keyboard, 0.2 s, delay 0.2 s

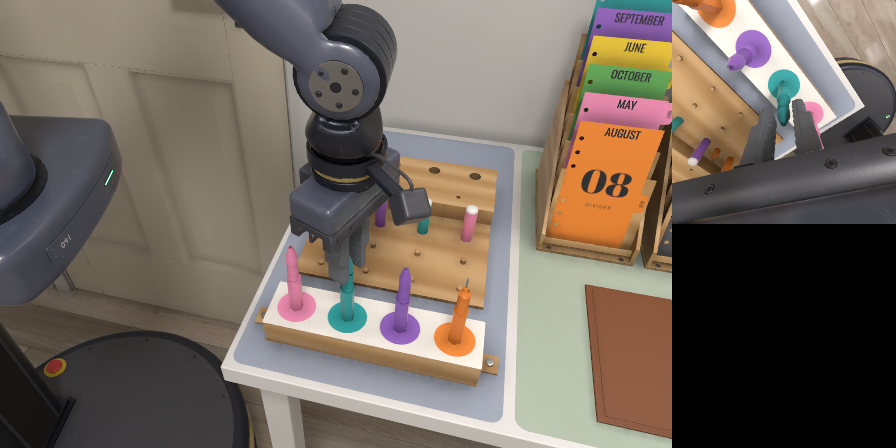R 6 414 380, 0 100 0, -61 0 -79, 20. Base. Camera 537, -1 69 73, 100 2 0

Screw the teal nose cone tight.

> r1 q23
